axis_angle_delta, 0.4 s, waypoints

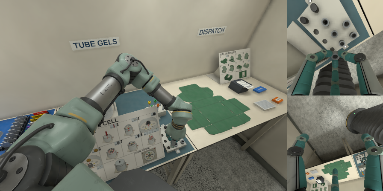R 309 -462 1344, 0 0 -100, 0 100 0, 142, tips 0 -82 147, 71 41 147, -71 41 147. L 459 92 944, 1 1 -100, 70 -71 0, 17, tips 0 17 146, 14 -8 146, -14 -8 146. Base. Head 33 40. Camera 98 43 1547, 64 41 -65, 54 -84 0

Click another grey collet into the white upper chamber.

right position: -0.1 0.1 0.0; rotation: -0.89 0.45 -0.03 0.1
left position: 0.1 0.3 15.4; gripper: 0.2; thumb: 0.0 -0.8 -0.3; index: -1.1 0.7 -0.6; middle: 1.0 0.5 -0.5
